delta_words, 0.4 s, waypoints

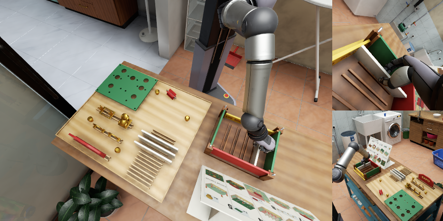R 371 693 205, 1 100 -3, 89 -2 -45, 15, tips 13 25 104, 20 54 106, 6 53 105, -9 35 53. Base. Camera 748, -2 88 48, 100 3 0

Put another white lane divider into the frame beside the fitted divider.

R right 1 up 18 near 1 open 1t500500500i500500500m500500500r500499502 B500500500
